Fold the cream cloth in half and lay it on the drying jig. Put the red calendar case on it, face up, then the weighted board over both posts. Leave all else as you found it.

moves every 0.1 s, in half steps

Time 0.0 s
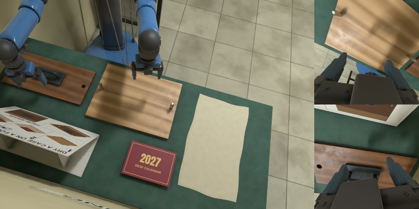C566 R385727368500600500400500493094e391678447 L509710373500600500400500493094e505674449

hold
B501502500
B503507499
B507514499
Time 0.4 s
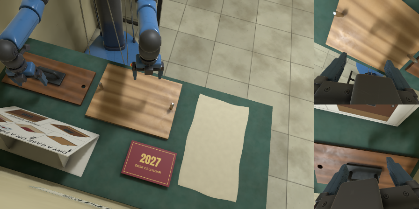C566 R386727368500600500400500493094e392678447 L511709372500600500400500493094e506674448

B511522498
B514528498
B517534497
B520540496
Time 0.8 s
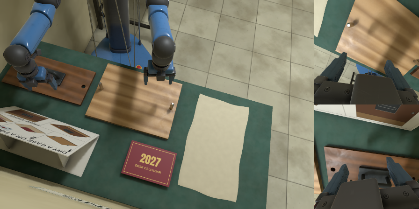C566 R399727362500600500400500494094e404678442 L524710365500600500400500494094e518674443

B523545496
B524549496
B526553495
B528557495
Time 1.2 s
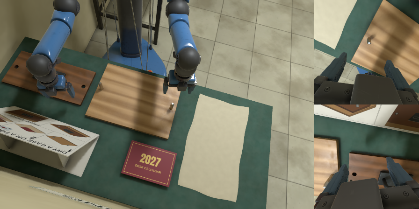C566 R420727353500600500400500495094e425678434 L545710355500600500400500495094e539674433

B530560495
B530561495
B531562494
B531562494
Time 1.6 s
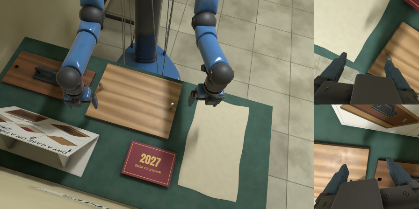C566 R443727343500600500400500497094e452678422 L568710343500600500400500497094e566674420

B531561494
B530560495
B529558495
B527555495
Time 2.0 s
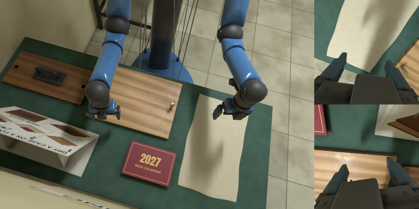C566 R471727330500600500400500499094e478678410 L595710327500600500400500499094e592674406

B525551495
B523547496
B521542496
B518537497
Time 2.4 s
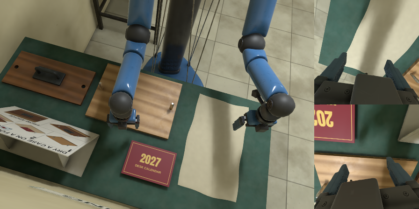C566 R488727322500600500400500500094e499678401 L612710318500600500400500500094e613674395

B515531497
B512524498
B509517498
B506511499
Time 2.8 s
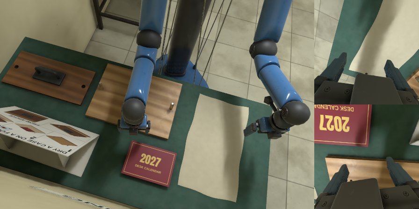C566 R498727317500600500400500501094e509678396 L623710312500600500400500501094e623674389

hold
hold
hold
L498498502
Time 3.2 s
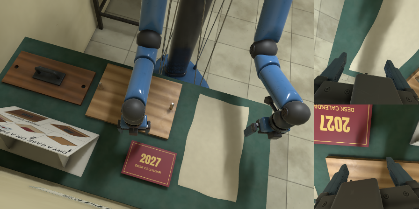C566 R498727317500600500400500501094e510678395 L623710312500600500400500501094e624674388

hold
hold
R514502499500494500500 L500506498500510500500
R529504501500486500496 L498510498500522500496
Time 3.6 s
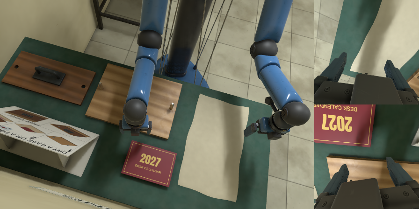C566 R501728317500600500400500497094e511678395 L623711311500600500400500506094e624674388

R551506502500474500500 L493518497500536500500
R572508502500464500494 L491526496500550500494
R584510502500458500500 L491530494500560500500
R588512501500456500500 L492532491500562500497
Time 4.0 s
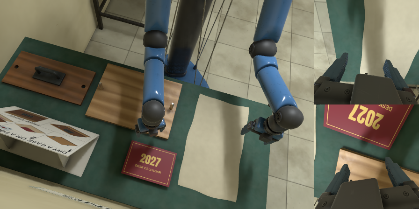C566 R517730317500600500405500469088e516679396 L621717310500600500410500545087e624674388

R588512501500456498500 L492532491500564500500
R588512503500456498497 L490532492500564500500
R588512503500456500500 L491532494500562500500
R588512501500456500500 L491530494500564500496
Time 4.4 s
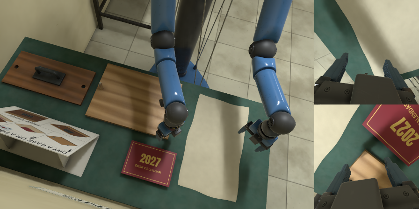C566 R537733317500600500421500439085e524679396 L619724308500600501442499582083e623673387

R588512501500456498500 L490530492500564500500
R586510502500456498496 L492532491500562502500
R588510501500456500500 L492532491500564502500
R588512501500456500500 L491532494498564500497
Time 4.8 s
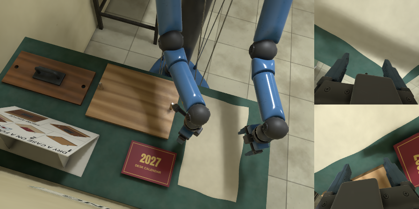C566 R556736318500600500446500416081e532676394 L617731306500600501488499599080e622672386

R584510502500458500500 L491530494498560500500
R576508501500462498500 L491528494500556500500
R557506501500472498500 L493520495500542500500
R537506501500482500500 L495512497500526500500
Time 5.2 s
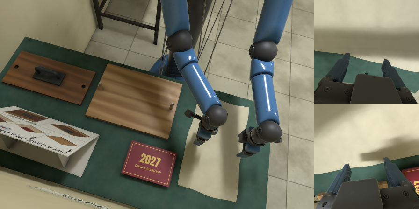C566 R571737318500600500469500405081e539672391 L615737305500600501525499597080e621671384

R516502501500490500500 L498504498500514500500
L500500500
R500498500
hold
hold
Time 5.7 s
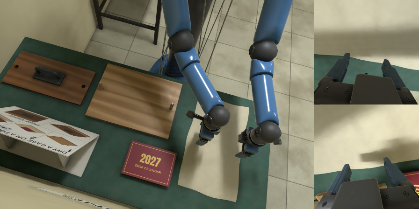C566 R572738318500600500472500404081e541672390 L615737305500600501528499596080e621670384

hold
R498500500 L500500502
L498500502
R498498500
hold
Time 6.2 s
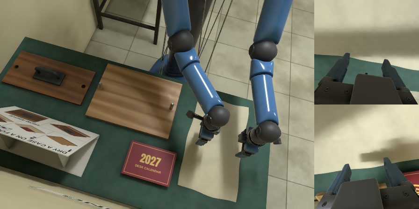C566 R572738318500600500472500404081e540672391 L615738305500600501528499596080e621670384

hold
hold
R500522502 L500520502
R498544502 L500542502498500500500
R498558502 L498558500
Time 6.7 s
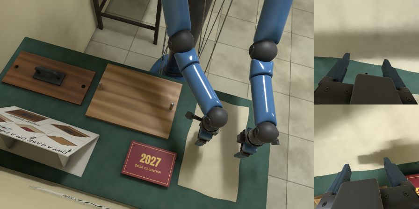C566 R572741318500600500472500404081e541671390 L615741305500600501528499596080e621670384

R500562500 L498562500
R500544500502500498500 L500544500
R500522500 L500520500
R500508500 L500506500
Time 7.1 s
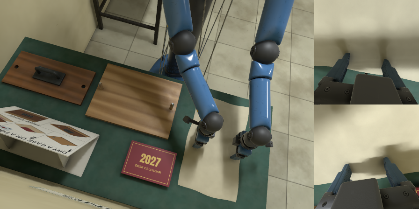C566 R572752318501600501472501404080e541669387 L615752305500600500528500596080e621668381

R499508504500500500460 L500506502500500500490
R498510502500500500490 L500506500502500500490
R498510502502500502490 L500508500502500500490
R498510502502500502490
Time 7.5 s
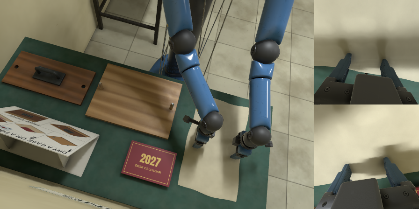C566 R572752318500600500472500404077e542668387 L615752305500600500528500596071e621667380

R499510504502500500490 L500508502500500500490
R499510504502500500490 L500508502500500500490
R499510504502500500490 L500508502502500500490
R499510504502500500490 L500508500502500502490
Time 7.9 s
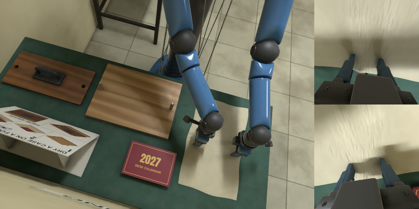C566 R572752318500600500472500404063e542668387 L615752305501600500528500596053e620667380

R498510502502500500490 L500508500500498502490
R499510504502500500490 L500508502500498500490
R499510504502500500490 L500508502502500500490
R499510504502500502490 L500508500502500500490
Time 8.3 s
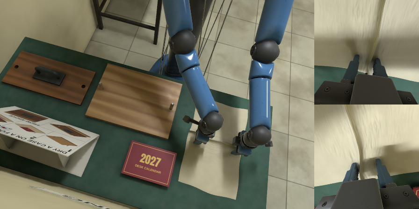C566 R572752318501600500472500404045e542669387 L615752305500600500528500596036e621667380

R498510502502500502490 L500508500500500500490
R498510502502500500490 L500508502500500500490
R499510504502500500490 L500508502502500502490
R499510504502500500490 L500508502502500502490
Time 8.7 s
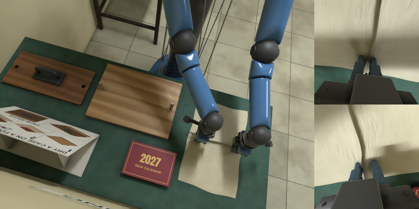C566 R572752318500600500472500404027e542668387 L615752305500600500528500596018e621667380

R499510504502500500490 L500508500500500500492
R498510502502500500490 L500508500500500500492
R498510502502500500491 L500508498500500500495
R498510500502500502495
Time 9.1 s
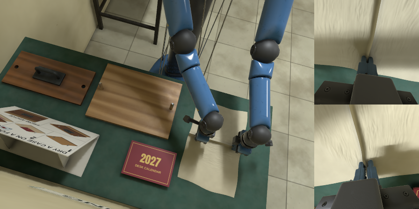C566 R572752318501600500472501404009e542668387 L615752306500600500528500596003e621668381

R498510500502500502495
hold
hold
hold
R496510501500500500490
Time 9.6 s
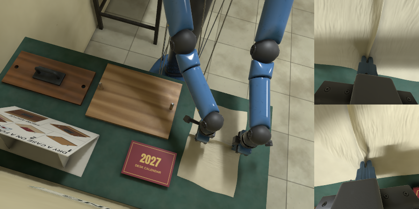C566 R572752318500600501472501404003e542668386 L615752306501600500528499596003e621668381

hold
hold
hold
R498500500 L499498494
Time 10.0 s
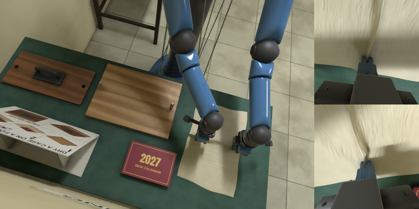C566 R572752318501600500471500404003e542668387 L615752306501600500528499596003e621668381

R496488501498500502500 L499484494496500501500
R495462497493498504500 L499460496492500502500
R495436497488496502500 L498436500486498503500
R492416491482494503500 L496416501480494504500
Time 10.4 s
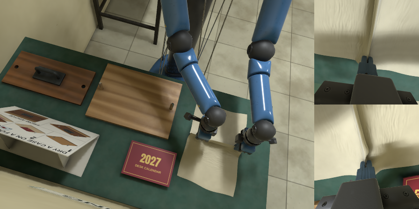C566 R571742317499600494473494404003e540673392 L614741305499600493527507596003e621673387

R489404484478490504500 L492404500478490504500
R486400478474488503500 L491398496476488503500
R485398474474488503500 L491398494474488503500
R484396472474488505500 L489398494474488503500
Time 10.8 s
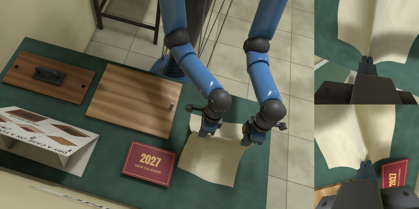C566 R568719312498597474482474405003e537678398 L613719304498596474518526595003e621679397

R487396474473488505500 L489396494474488503500
R487394476472488503500 L491394494472488503500
R487394476472488503500 L491392496472486503500
R485394474473488505500 L491394496474486505500
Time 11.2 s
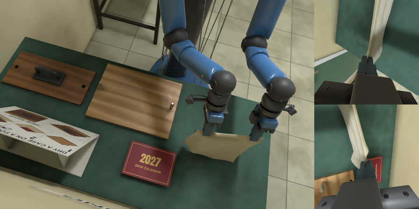C566 R565696306499589454492454411003e537678399 L610695303499589454507546588003e620681400

R485394474474488505500 L491396494474488503500
R487398476474488503500 L491398494474490503500
R488408478476490503500 L493406495476490503500
R491430483482494503500 L495428497482492502500
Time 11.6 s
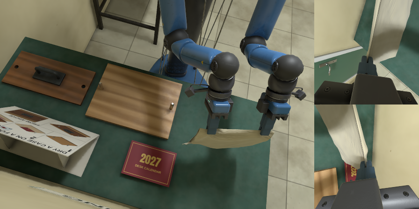C566 R563674301502579439500439421003e537676396 L608674302501578438500562578003e618680398

R494454491488496502500 L498456498490494500500
R497478496 L500480500496496501500
hold
hold
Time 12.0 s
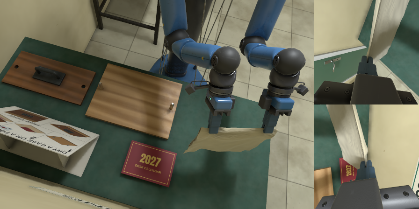C566 R562670301502577436502436423003e537675395 L608669302502577436497564576003e617679397

hold
hold
hold
hold
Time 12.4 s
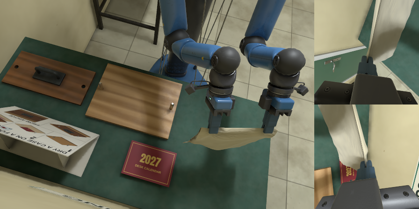C566 R562670301502577436502436423003e537675395 L608669302502577436497564576003e617679397

B500499499
B498496493
L502502500 B494490479
B489483463
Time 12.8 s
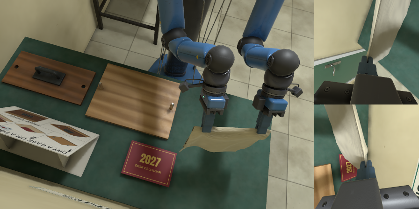C566 R554670302499577436499436423003e534675397 L599670301498577436500564577003e613679397

B485477450
B482472441
B480470434
B480469432
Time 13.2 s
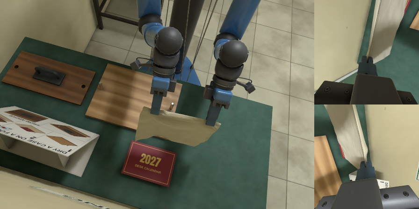C566 R510670318488577437484436425003e511675413 L554670309487577437516564575003e590679398

B480471434
R504502500 B482473440
B485478449
B489483462
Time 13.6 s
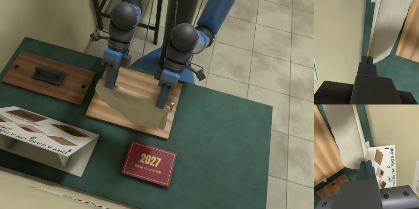C566 R474670339477577440471436429003e491675433 L517669322476577440528564571003e566679405

B494490476
hold
hold
hold
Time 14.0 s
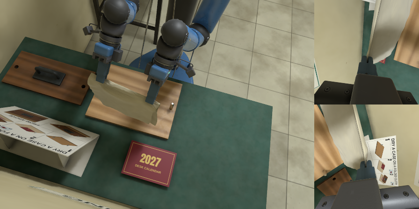C566 R470670342475577441469436429003e487676439 L512670324474577441530564570003e560679407

hold
R496498505498500501500
hold
hold
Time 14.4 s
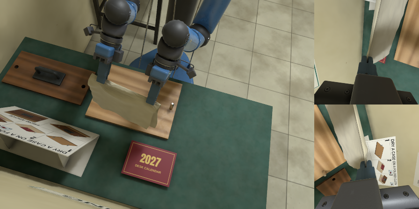C566 R470670342475577441470436430003e488676439 L512669324474577441530564570003e561679406

hold
hold
hold
R500498500500500500500 L500500500500500500500
